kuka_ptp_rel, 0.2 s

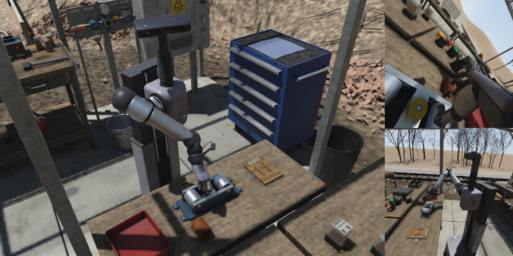R joints 154 38 16 126 67 51 -68, 486 -221 965, 9 -2 -100, 86 -51 9, 33, tips 12 8 92, 13 71 92, 5 37 62, -8 34 55. Torso joints 745. Base. Camera 1052 -826 1870, -58 56 -59, 72 69 -4

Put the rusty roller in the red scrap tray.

PTP_REL {A1 3.11, A2 1.73, A3 -8.48, A4 -4.79, A5 -3.05, A6 -18.39, A7 -19.23}
GRIP(32.9)
